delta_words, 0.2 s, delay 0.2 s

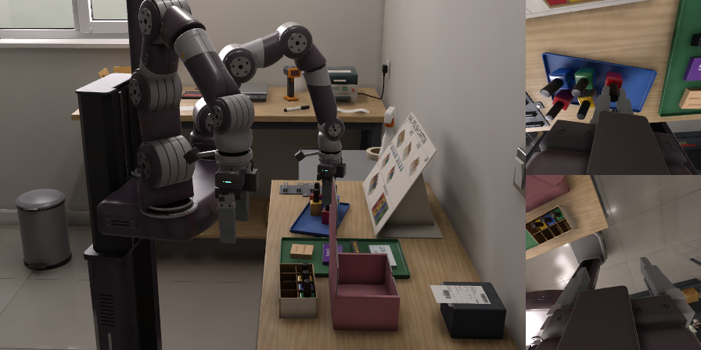R -57 530 1173, 0 100 0, -21 0 -98, 94. L 189 741 1820, -1 100 0, -34 -1 -94, 16. Base. Camera 821, 0 34 94, 100 1 0

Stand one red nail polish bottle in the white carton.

R right 0 tipaway 0 L left 1 up 75 near 4 close 16
